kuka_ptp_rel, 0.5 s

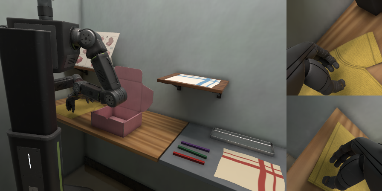R joints -9 32 -55 126 10 -58 0, 230 -10 54, 0 0 -100, 49 87 0, 28, tips 13 19 105, 18 60 105, 3 59 106, -10 60 102, -23 62 92. L joints 10 4 -49 97 -2 -66 21, 411 -70 58, 0 1 -100, -86 51 0, 24, tips 13 -21 104, 18 -57 105, 3 -59 105, -10 -60 102, -23 -62 92. Torso joints 849. Base. Camera -842 -570 528, 95 8 -29, 10 -99 7

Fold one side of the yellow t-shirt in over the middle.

R: PTP_REL {A1 0.22, A2 0.20, A3 -0.25, A4 -1.44, A5 0.54, A6 1.56, A7 -0.63}
R: GRIP(28.1)
L: PTP_REL {A1 6.95, A2 1.84, A3 -4.69, A4 -6.79, A5 16.60, A6 6.28, A7 -16.13}
L: GRIP(28.2)
L: SET_thumb({thumb_x 0.0, thumb_y 3.4, thumb_z 0.8})
L: SET_index({index_x 0.0, index_y -2.3, index_z 0.4})
